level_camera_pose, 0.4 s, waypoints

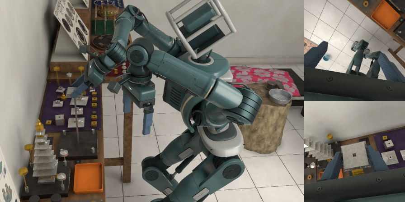R -238 657 1051, -71 70 -10, -13 1 99, 55. L -11 586 796, -2 100 -3, -50 2 87, 110. Base. Camera 923, 3 55 84, 100 -6 0
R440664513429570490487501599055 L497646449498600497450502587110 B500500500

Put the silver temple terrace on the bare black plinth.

R440667513429570490487501599045
